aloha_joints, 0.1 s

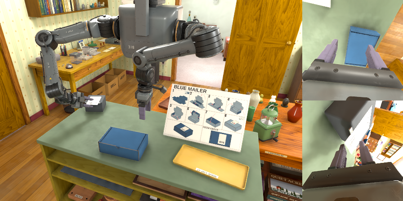R joints 76 60 -132 97 -71 36 25, 141 -355 87, -78 34 -52, -61 -20 77, 36. L joints 98 24 -112 131 -71 -7 108, 302 95 206, 0 0 -100, 100 6 0, 75. Torso joints 753. Base. Camera 1139 438 763, -82 -31 -47, -35 94 1
[1.715, 0.412, -1.963, 2.289, -1.231, -0.117, 1.892, 0.80, 1.319, 1.044, -2.296, 1.701, -1.233, 0.620, 0.434, 0.38, 0.753, 0.000, 0.000, 0.000]

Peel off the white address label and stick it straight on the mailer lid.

[1.714, 0.411, -1.963, 2.290, -1.231, -0.117, 1.894, 0.80, 1.324, 1.068, -2.300, 1.725, -1.235, 0.603, 0.435, 0.00, 0.753, 0.000, 0.000, 0.000]
